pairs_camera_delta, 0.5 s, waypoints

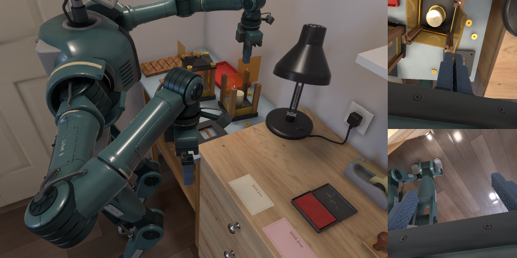R -20 74 700, 0 75 66, 13 66 -74, 110. L 193 -257 1089, 0 75 66, 29 63 -72, 2. Base. Camera 1597, 0 -75 -67

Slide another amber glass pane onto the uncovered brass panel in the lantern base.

L: position x=+0 y=+7 z=+8 rotation rx=+0.3 ry=+0.3 rz=-0.3 grip=-2 | base forward=+0 left=+0 turn_left=+0.0
